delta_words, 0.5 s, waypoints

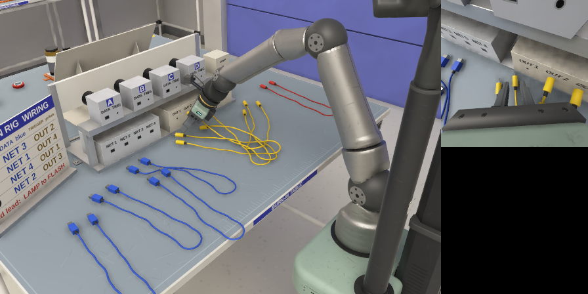R -133 708 1224, -60 79 13, 21 0 98, 23. Base. Camera 752, -1 54 84, 100 2 0

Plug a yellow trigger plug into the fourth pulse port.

R left 16 down 30 away 3 tipaway 0
